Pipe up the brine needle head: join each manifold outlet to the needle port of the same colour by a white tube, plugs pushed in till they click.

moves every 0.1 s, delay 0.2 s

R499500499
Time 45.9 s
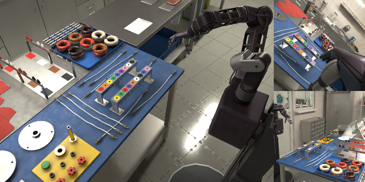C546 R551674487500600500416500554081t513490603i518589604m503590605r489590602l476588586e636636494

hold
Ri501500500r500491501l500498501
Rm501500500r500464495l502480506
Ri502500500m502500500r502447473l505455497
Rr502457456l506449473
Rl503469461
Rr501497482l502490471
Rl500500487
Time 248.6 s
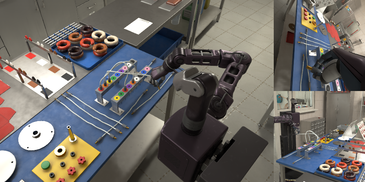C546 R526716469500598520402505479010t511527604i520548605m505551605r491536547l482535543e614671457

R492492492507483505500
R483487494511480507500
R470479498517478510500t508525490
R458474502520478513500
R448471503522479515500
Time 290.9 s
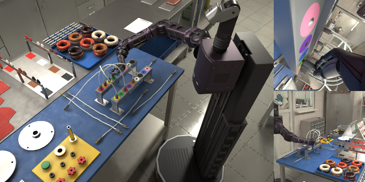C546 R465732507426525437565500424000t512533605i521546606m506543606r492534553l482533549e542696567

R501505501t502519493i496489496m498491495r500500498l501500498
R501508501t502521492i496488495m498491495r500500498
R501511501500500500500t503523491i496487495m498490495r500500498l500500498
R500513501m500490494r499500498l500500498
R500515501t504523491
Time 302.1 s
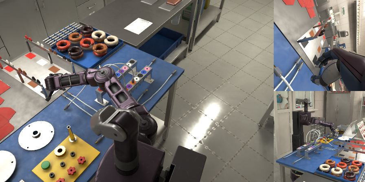C546 R401732476532588536428498569028t513519604i520560606m505559605r492534555l482532549e470677437

R508505499
R503503498499501501500
hold
R500499499500500500500
hold
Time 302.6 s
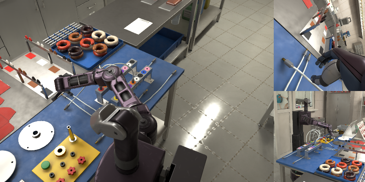C546 R408739475529593522438500579028t513519604i520560606m505559605r492534555l482532549e476679439

hold
R495506494502500498500
R489513489503500497500
R482524483505500494500
R477530481506500493500
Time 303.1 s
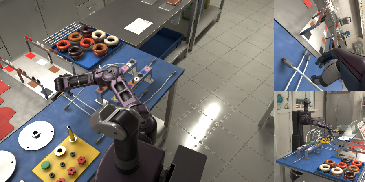C546 R408740475529593523439500579028t513519604i520560606m505559605r492534555l482532549e475679439

R480534483505500493500
R487533488503500496500
R497528496
R503523501501500500500
R505515503
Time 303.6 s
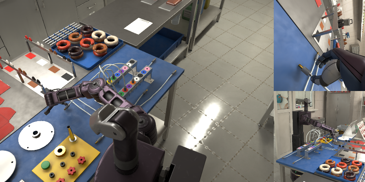C546 R399754468538588529439501579028t513519604i520560606m505559605r492534555l482532549e460688429

R504510501
R503505500
hold
hold
Rt500505500i500494500m500495500
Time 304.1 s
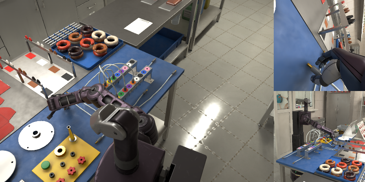C546 R401762469538588529439500579028t513519604i520560606m505559605r492534555l482532549e459693427

hold
Rt500505500i500494500m500495500
Rt500504500i500494500m500495500
Rt500504500i500494500m500495500
Rt500502500i500497500m500494500
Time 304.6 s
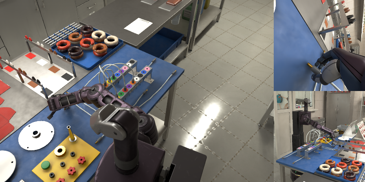C546 R401762470538588529439500579018t513524605i520554606m505555605r492534555l482532549e460693427

Rt500499500i500499499m500494500
Rt500506499i499495499m500498499
Rt501517495i498491497m499495497r500500499l501501499
Rt502526490i498487495m499492494r500500497l501501498
Rt503527489i497486495m499489494
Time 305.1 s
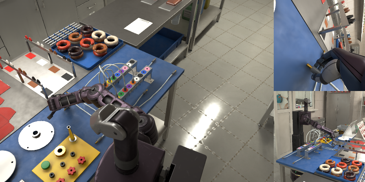C546 R401762470538588529439500579013t513523605i520550606m506549606r492534555l482532549e460693427

Ri497486494m499488494l500500498
Rr500500498l500500498
Rr500500498
Rr500500498l500500498
hold
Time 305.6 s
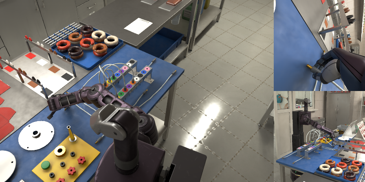C546 R401762470538588529439500579010t512526605i520549606m504549605r492534552l482533547e460693427

R500498499r500500498l500501498
R500495499
R500490498
R501484498r499501499l500501499
R503479497500499500500e507484510
R505474495499496500500e513479514
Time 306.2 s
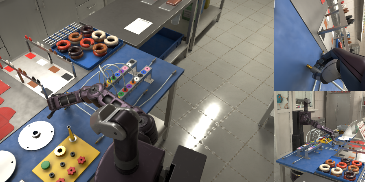C546 R401760469538588529439500579010t512526605i520549606m504549605r492534549l482534544e460693428

R510470490498491501500r500501499
R516467485497485502500
R522467480496479502500
R527468476495474502500
R531469472493470502500
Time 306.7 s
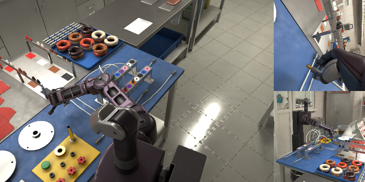C546 R404748467534589531431501572010t512526605i520549606m504549605r491535548l482535543e469683436

R533469469492467502500
R533469469492466501500
R533470469492467500500
R533471470492467499500
R533470469492466498500
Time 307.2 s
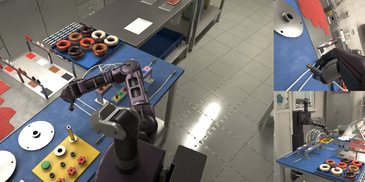C546 R417734454514593534405503531010t512526605i520549606m504549605r492535547l482535543e497674445

R532470470493467498500
R530471471493468498500
R526475475494472497500
R522478479495476497500
R516483484496481497500
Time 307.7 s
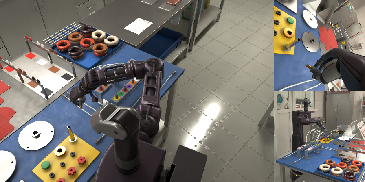C546 R432720440500596527403506478010t512526605i520549606m504549605r492535547l482535543e520672445

R510489489497487498500
R505494493498493498500
R502497496
hold
hold
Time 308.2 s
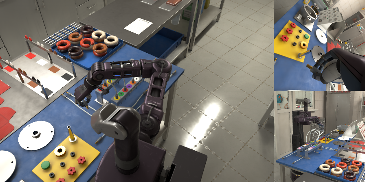C546 R440713433497598521413507451010t512526605i520549606m504549605r492535547l482535543e526671443

hold
hold
hold
R499500499i497485494m501489495r500501499
hold
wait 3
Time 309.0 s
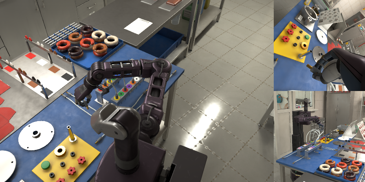C546 R440713433497598520413508451010t512526605i518549606m506549605r492536547l482535543e525671444

hold
B498496497
B496488491
B492477483
R503500502 B489468476
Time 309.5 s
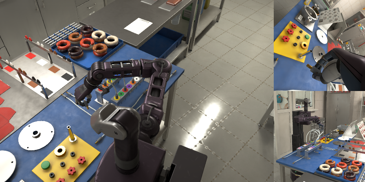C546 R440713434498598521413508451010t512526605i518549606m506549605r492536547l482535543e526671444

B485459470
B482452464
B480448461
B478445458
B477442456
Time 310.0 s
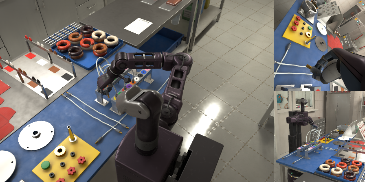C546 R467713455500598521409508460010t512526605i518549606m506549605r492536547l482535543e550671454

B477441455
B479443457
B480447460
B481451463
B484458468
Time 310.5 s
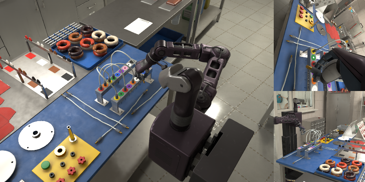C546 R512713480502598520404508475010t511526605i518548606m506549605r492536547l482535543e592671467

B487465473
B491475481
B494485488
B498493495
hold
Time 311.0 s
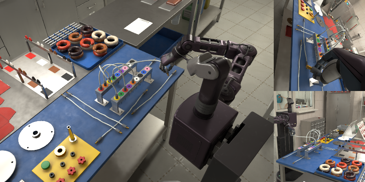C546 R541713492504598520402507484010t511526605i518548606m506549606r492536547l482535543e623671472

Rt506526489i500486494m498488493
hold
hold
Rt507526489i497489496m499487494
hold
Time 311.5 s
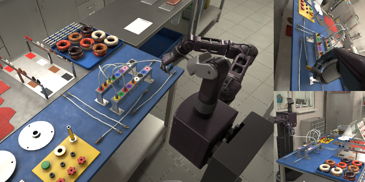C546 R541713493505598520402508485010t510526604i521547605m506550605r492536547l482535543e625671472

hold
hold
R496498497502498501500i497487495m498486493
R491496495504496502500
R483493490507491503500
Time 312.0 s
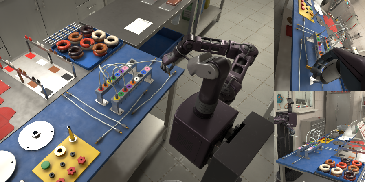C546 R542713493505598520402508485010t511527604i521548606m507550606r492536547l482535543e626671472

R475490487510487505500
R466485482514482508500t507526489
R459482479517478511500
R454481476517476514500
R453481476517476516500
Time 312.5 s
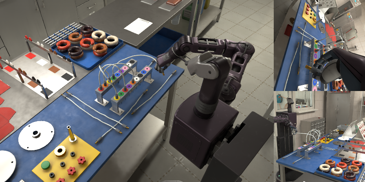C546 R531708488491593535406503466010t512527605i522548606m507550606r492536547l482535543e622670474

R451481478516476516500
R451482481516477516500e472496512
R450485484516478516500e470497512
R453492487515481515500e469498510
R459502490515484514500e472505508
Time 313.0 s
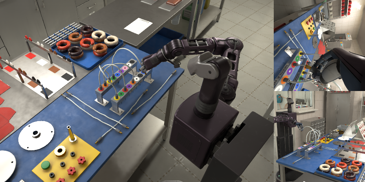C546 R507698478453574547427496432010t513526605i522548606m507550606r492536547l482535543e610669480

R466513493515486514500e479514507
R477527493515489516500t506526489i495487494e488524504
R486537492513491517500
R493544491511492516500
R495542492509493514500i498485494
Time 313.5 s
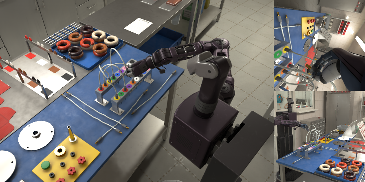C546 R489703474426547548446500416010t515526605i520549606m507549605r492536547l482535543e598672484

R496541494507495511500t502526489m498490495
R496537496505497508500
R496529498503498505500
R496521500
R497514500
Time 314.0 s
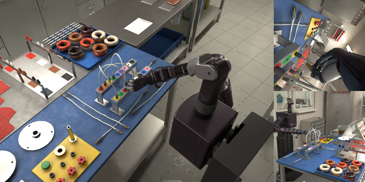C546 R486721472414526545454500411010t517526605i521549606m506547605r492536547l482535543e598693482

R498509500t501526489i496486494m498490495
hold
hold
Rt501526489m500491495
hold
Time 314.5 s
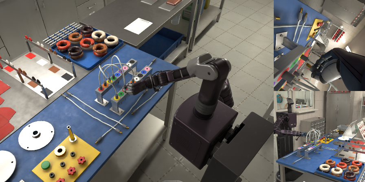C546 R485727472414525545454500411010t515526605i521549606m505548605r492536547l482535543e597698480

hold
hold
Rm498489494
R499500499
R495502501500500499500
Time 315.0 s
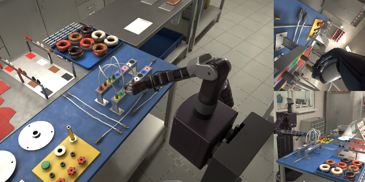C546 R485727472414525545454500411010t514526605i521549606m506549605r492536547l482535543e597698480

R490504504501500498500
R485508506501500497500m500490495
R483511507501500496500
R486513505
R493513503
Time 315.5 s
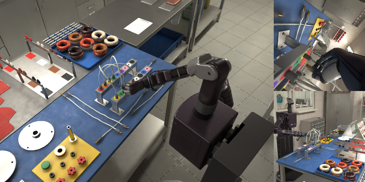C546 R481729474415527545454502411010t514526605i521549606m505549605r492536547l482535543e593697481

R498512500500500499500
R500510499
R500507498
R499505498
hold
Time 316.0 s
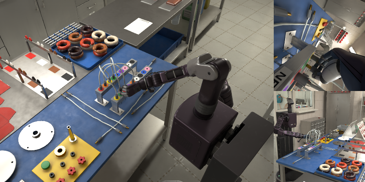C546 R479735475415529545454503411010t513526605i521549606m505549605r492536547l482535543e588698482

hold
hold
R500499500
R500496500
R500494500
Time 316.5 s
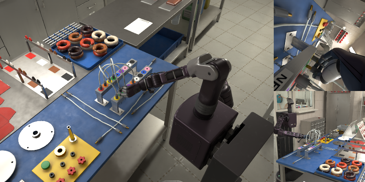C546 R479735475415528545454503411010t512527604i521549606m505550605r492536547l482535543e588699481

R500493499
R500495498
hold
hold
hold
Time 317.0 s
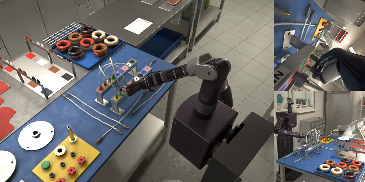C546 R479733475415529545454504411010t512527605i521549606m505550605r492536547l482535543e589697482

R500500499498500498500
R500502499497500497500
R500504500496500496500
R500506499497500497500
R500505499
R500504498
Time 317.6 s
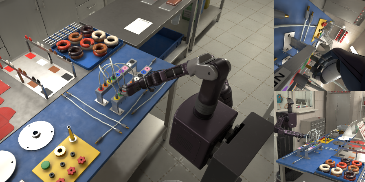C546 R479734475417534543454502411010t512527605i521549606m505550605r492536547l482535543e588695483

hold
hold
hold
R500502500t505533483i496481491m499484492
R500504500t505535481i495480490m499483491
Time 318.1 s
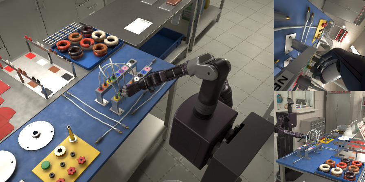C546 R479736475417535543454501411010t513527605i521549606m505549605r492536547l482535543e587695483

R500507500t506536481i496479490
R499508500
R500510501
R500511502
hold
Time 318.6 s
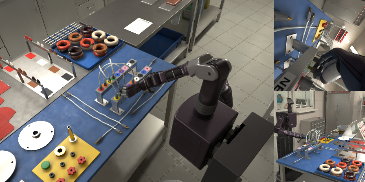C546 R479737475416534543455501411009t511527604i520548605m504549605r492536547l482535543e587696483

hold
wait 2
R499504502t504520493i498490496m501491496
R499502501t500501500i500499500m500499500
R499501501t500498500i500502500m500502500
R499499500t500496500i500504500m499504500
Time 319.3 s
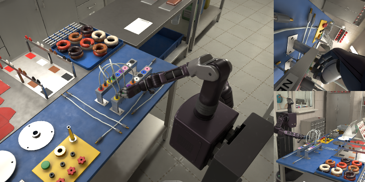C546 R479738475416534543455501411009t510527604i521548606m504549605r492536547l482535543e587697482

Rt501495499i500507499m500506499r500500501l500500501
Rt502497499i499507499m501506499r500497503l500500503
Rt502500500i499504500m501502500r500499504l500499503
R500498499500500501500i499501500r500498504l501498505
R499492499502500504500m501500501r500500505l501498503
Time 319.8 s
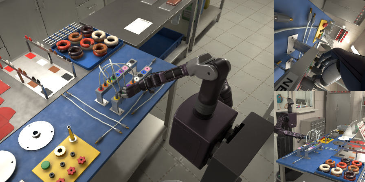C546 R479738475417535543454501411021t511521604i521555605m504555605r492535548l482535544e587696482

R498486500503500508500t501501500i500499500m501500500l500500502
R497484500504500508500l500500501
R497487501503500506500r500500502l500500501
R497493500
hold
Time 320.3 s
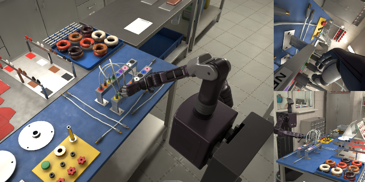C546 R478734476414527544454500411021t512523604i520556605m505556605r492534554l482534549e589699481

R499499499500500501500l500500501
Rt500504500i500495500m500495500
hold
Rt500504500i500495500m500495500
Rt500504500i500495500m500495500
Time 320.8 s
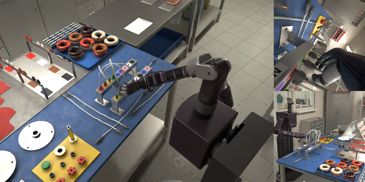C546 R478732476414524544454500411019t513524604i520555605m505555605r492534556l482533550e589700481

Rt500504500i500495500m500495500
R500500498t500504500i500495500m500495500
Rt500504500i500494500m500495500
Rt500504500i500494500m500495500
Rt500504500i500499499m500494500
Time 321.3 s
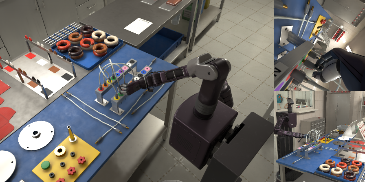C546 R478732476414524544454500411004t513530604i520547606m505546605r492534556l482533550e589700481

Rt500506500i499500499m500494499
Rt500504499i499497499m500497499
Rt500510497i499491497m499494497r500500499l501500499
Rt501513495i498490496m499493496r500500497l501500498
hold
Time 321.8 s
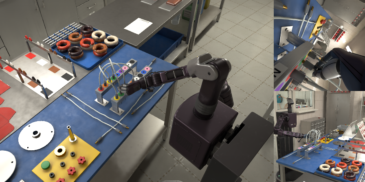C546 R478732476414524544454500411001t513530606i520545606m506543607r492534556l482533550e589700481

Rt501515495m499493496l500500498
Rt501517494i497490496m499493496r500500498l500500498
Rt501519494i497489496m498492496r500500498
R500502500t502521492i496488495m498491495r500500498l500500498
R500505501t502523491m499490494r500500498
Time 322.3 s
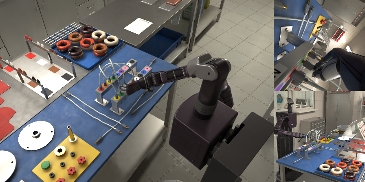C546 R478732476414524544454500411000t513530605i521543606m506541606r492534552l482533547e589700481

R500508501t501523491r500500498l500501498
R501512501r500500498
R501514501r500501498l500501498
R501517502
R501518502
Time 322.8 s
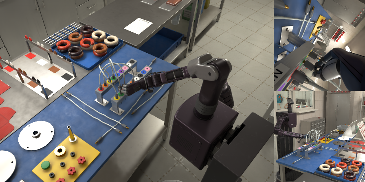C546 R478732476413522544455500411000t513530605i521543606m503540605r492534549l482534544e589701481

R501520503r499501499
hold
R500516504i495487494
Rr500501499
hold
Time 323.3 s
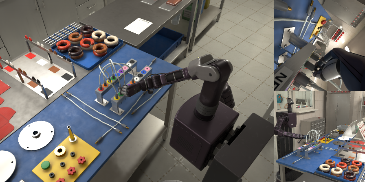C546 R478734476413521544455500411000t512531605i521543606m503539605r491535548l482535543e588702480

Ri495489495
hold
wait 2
R503514505
R503512505t504516494i498496498m501498498r500500501l500500501
R503508504t503502498i500507501m501509501r500500503
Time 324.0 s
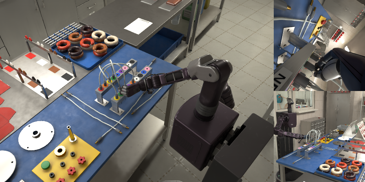C546 R477734475413521544455499411000t510532605i521538604m503538604r491536547l482535543e588703480

R503504503t502490500i500518502m501520502r500499505l500499504
R502500502t502486500i501520501m501521501r500498507l501498506
R502496499t501487501i501519500m501513501
R500492497t500494500i499512499m501505500r500499503
R499492496t500496500i499503500m500501500l500500501
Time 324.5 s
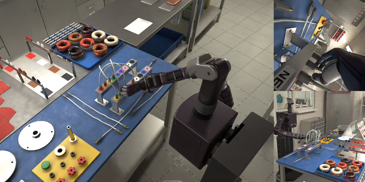C546 R478735477414524545454500411021t513523604i521556606m505557605r492534553l482533548e589702481

Ri499498500
R500497498t499498500
R502498498t498498500m500501500
R505496496
R509494494
